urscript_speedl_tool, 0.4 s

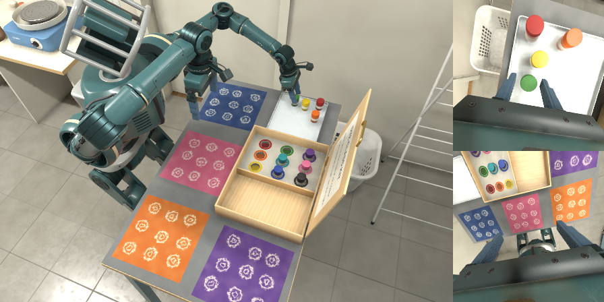R -94 687 708, 0 100 0, -39 0 -92, 110. L 250 1038 1082, 31 94 -13, -38 0 -92, 50. Base. Camera 1091, -4 79 61, 100 5 0

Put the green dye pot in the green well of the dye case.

speedl(in_tool([0.000, 0.000, 0.000, 0.00, 0.00, 0.00]), a=5) # right
rq_move(0) # right
speedl(in_tool([-0.008, 0.000, 0.023, 0.00, 0.00, 0.00]), a=5) # left
rq_move(140) # left
set_base([0.000, 0.000, 0.000])
